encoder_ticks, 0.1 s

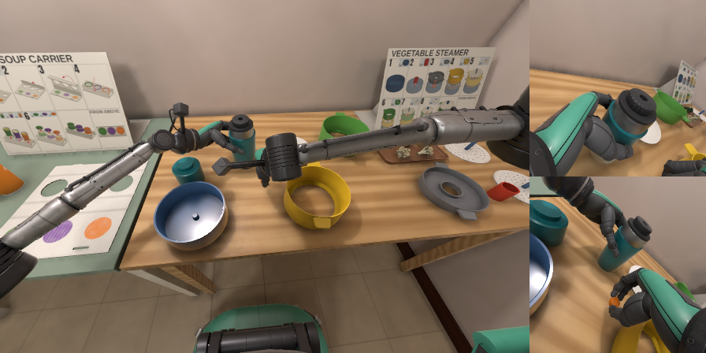R joints 107 36 -108 123 45 -75 93, 478 -35 62, 4 -1 -100, 100 7 4, 14, tips 15 33 124, 24 61 125, 6 63 125, -10 41 57, -22 41 51. L joints 58 41 -55 89 94 -30 33, 612 24 90, -9 -88 -46, -99 11 0, 72, tips 15 -3 124, 24 -90 126, 7 -90 126, -10 -43 56, -22 -42 51. Torso joints 187. Base. Head -5 39. Camera 170 -7 447, 64 -6 -77, -8 -100 2
3269,2459,822,3449,2564,1197,3108,14,15,33,124,24,61,125,6,63,125,-10,41,57,-22,41,51,2705,2510,1426,3060,3120,1708,2428,72,15,-3,124,24,-90,126,7,-90,126,-10,-43,56,-22,-42,51,187,0,0,2048,1995,2491

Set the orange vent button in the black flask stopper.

3326,2499,865,3458,2660,1243,2974,0,16,47,120,23,55,123,6,55,122,-11,42,56,-21,41,51,2703,2510,1426,3058,3121,1709,2425,57,18,-40,119,23,-70,125,6,-72,123,-10,-43,56,-21,-42,51,188,0,0,2048,1996,2491
